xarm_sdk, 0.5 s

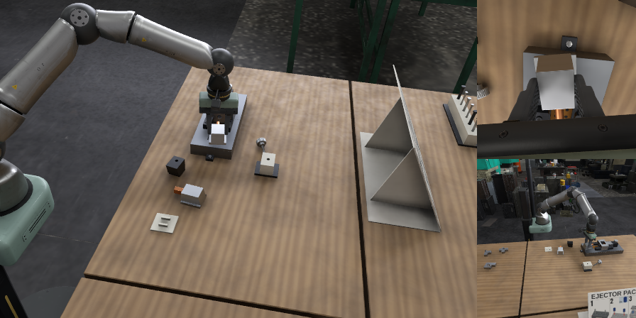R 402 -499 941, 0 0 -100, -21 98 0, 40. Base. Camera -638 -711 1713, 76 10 -64, 18 -98 5
arm.set_servo_cartesian([401.8, -498.7, 941.1, 179.9, -0.2, -168.0])
arm.set_gripper_position(308)
base.move(0.0, 0.0, 0.0)

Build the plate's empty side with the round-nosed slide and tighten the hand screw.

arm.set_servo_cartesian([433.0, -482.0, 934.7, 179.8, -0.3, -178.6])
arm.set_gripper_position(229)
base.move(-0.2, 0.0, 0.0)
